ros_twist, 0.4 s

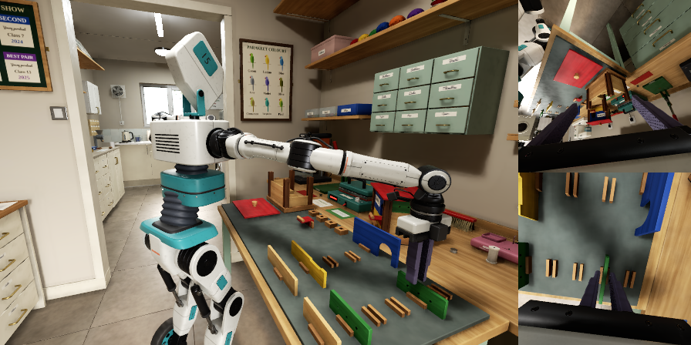R 113 -830 855, 0 0 -100, 84 -54 0, 22. L 478 138 1095, 17 -71 -68, 97 23 0, 128. Base. Camera -559 -839 1240, 77 60 -20, 62 -79 0

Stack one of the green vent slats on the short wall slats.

right_twist: {linear: {x: -0.001, y: 0.000, z: -0.062}, angular: {x: 0.00, y: 0.00, z: 0.00}}
right_gripper: {position: 0.022}
left_twist: {linear: {x: 0.000, y: 0.000, z: 0.000}, angular: {x: 0.00, y: 0.00, z: 0.00}}
left_gripper: {position: 0.128}
cmd_vel: {linear: {x: 0.000, y: 0.000}, angular: {z: 0.000}}
